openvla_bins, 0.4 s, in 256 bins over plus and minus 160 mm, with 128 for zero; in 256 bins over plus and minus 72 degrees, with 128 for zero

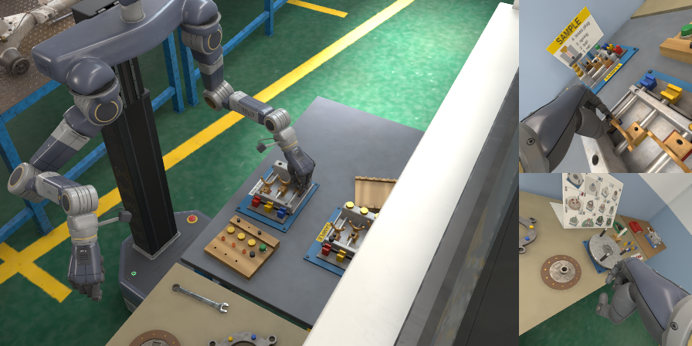R -397 289 1321, 2 70 71, 8 71 -70, 10, tips 18 29 106, 18 65 108, 6 43 74, -10 40 66, -21 39 59. L 133 45 1789, 4 75 66, -68 -46 57, 0, tips 15 -36 124, 17 -56 126, 7 -45 62, -10 -43 56, -22 -42 51. Base. Camera 1358, -2 -70 -71

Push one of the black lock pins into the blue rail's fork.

128 128 128 128 128 128 28 128 128 128 128 128 128 128 128 128 128 128 128 128 128 128 128 125 126 130 128 128 21 127 140 130 126 115 130 128 128 129 128 129 129 128 128 129 128 128 128
